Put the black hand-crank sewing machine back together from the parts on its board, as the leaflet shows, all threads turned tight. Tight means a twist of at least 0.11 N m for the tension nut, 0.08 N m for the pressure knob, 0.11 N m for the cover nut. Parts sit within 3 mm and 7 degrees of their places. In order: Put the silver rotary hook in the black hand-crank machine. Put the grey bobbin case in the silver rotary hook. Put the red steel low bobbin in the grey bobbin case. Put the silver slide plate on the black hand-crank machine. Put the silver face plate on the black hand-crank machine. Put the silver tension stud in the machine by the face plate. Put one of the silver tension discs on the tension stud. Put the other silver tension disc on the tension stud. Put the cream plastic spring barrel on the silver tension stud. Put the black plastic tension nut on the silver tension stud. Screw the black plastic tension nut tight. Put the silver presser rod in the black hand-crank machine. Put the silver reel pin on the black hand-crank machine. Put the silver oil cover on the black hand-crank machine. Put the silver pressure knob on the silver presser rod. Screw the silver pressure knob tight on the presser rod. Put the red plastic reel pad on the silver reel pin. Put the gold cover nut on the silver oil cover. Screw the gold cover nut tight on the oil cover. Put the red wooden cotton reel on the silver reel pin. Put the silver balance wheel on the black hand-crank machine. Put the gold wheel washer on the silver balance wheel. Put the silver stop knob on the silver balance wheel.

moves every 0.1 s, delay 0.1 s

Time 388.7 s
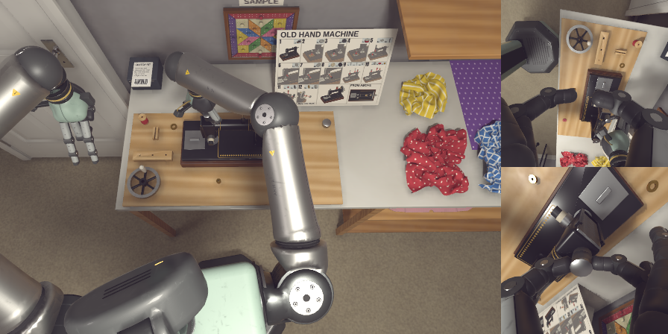C570 R462744380503600497428504569017t500479629i523580644m500514629r477578645e511653330 L397689346499600500492500600016t500517629i523397629m500484630r477398629e373613274

hold
R500499498500501499500
R500499499500508499500
R500499499500516499500
R500499499501519499500e494502500
R500499499501519499500e492499499
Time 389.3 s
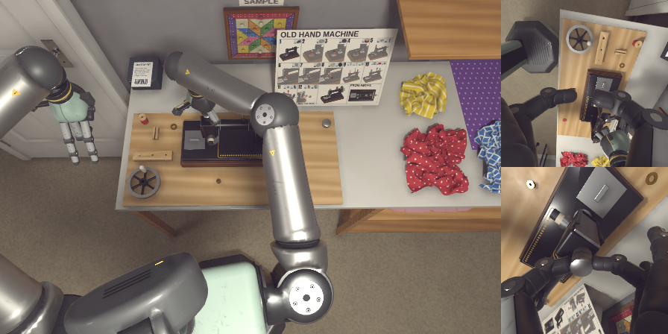C570 R462744380503600497437504578017t500479629i523579645m500514629r477578645e511653330 L397689346499600500492500600016t500517629i523397629m500484630r477398629e373613274

R500499499500519499500
R500499499500518499500
R500499499500518499500
R501499499500519499500
R501499499500519499500e494501499
